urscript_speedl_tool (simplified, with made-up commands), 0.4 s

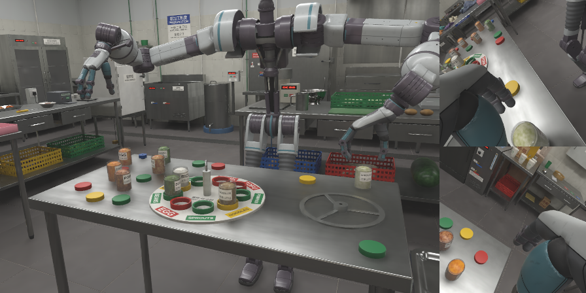R -474 117 1328, 0 100 0, -38 0 -92, 119, tips 21 -14 152, 30 130 154, 6 130 155. L 480 328 1091, 0 100 -1, 91 -1 -41, 81, tips 21 -7 153, 30 -108 155, 6 -108 155. Base. Camera 445, -1 25 97, 100 3 0

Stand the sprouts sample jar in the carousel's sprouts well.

right: speedl(in_tool([0.000, 0.000, 0.000, 0.00, 0.00, 0.00]), a=5)
right: rq_move(0)
right: set_thumb([0.000, 0.000, 0.000])
right: set_index([0.000, 0.000, 0.000])
right: set_middle([0.000, 0.000, 0.000])
left: speedl(in_tool([0.002, 0.002, 0.055, 0.00, 0.00, 0.00]), a=5)
left: rq_move(104)
left: set_thumb([0.000, -0.013, 0.000])
left: set_index([0.000, 0.012, 0.000])
left: set_middle([0.000, 0.013, 0.000])
set_base([0.000, 0.000, 0.000])
